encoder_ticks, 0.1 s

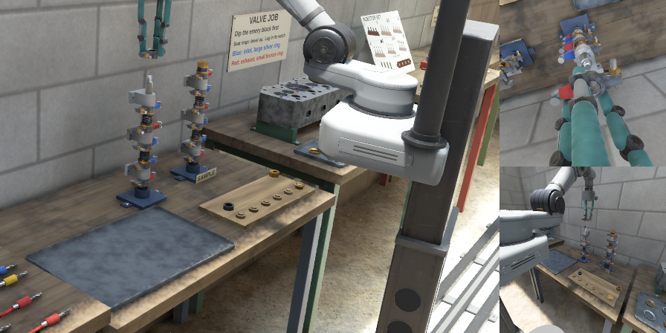R joints 15 -16 42 52 -32 103 134, 669 -29 424, 1 0 -100, -27 96 -1, 38. Torso joints 835. Base. Camera -172 1478 812, 31 -87 -37, -92 -38 12
2214,1866,2528,2640,1680,3219,3570,38,835,0,0,2048

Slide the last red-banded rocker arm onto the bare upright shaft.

2230,1839,2524,2709,1715,3129,3622,35,835,0,0,2048
